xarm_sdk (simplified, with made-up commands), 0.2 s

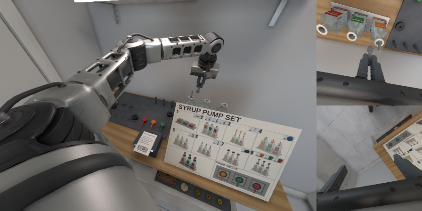R 371 -284 432, 0 0 -100, 0 100 0, 110. L 612 252 275, 27 11 -96, -36 93 0, 8. Base. Head 44 40. Camera 101 60 547, 55 54 -64, 70 -71 0
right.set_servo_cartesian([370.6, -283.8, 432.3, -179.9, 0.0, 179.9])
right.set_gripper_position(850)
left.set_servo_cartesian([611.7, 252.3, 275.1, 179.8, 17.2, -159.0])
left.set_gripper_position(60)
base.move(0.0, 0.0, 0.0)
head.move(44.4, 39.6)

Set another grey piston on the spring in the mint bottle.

right.set_servo_cartesian([370.6, -283.7, 432.3, -180.0, 0.0, 179.9])
left.set_servo_cartesian([630.3, 216.9, 255.3, 179.9, 17.4, -159.0])
left.set_gripper_position(42)
head.move(44.3, 39.5)
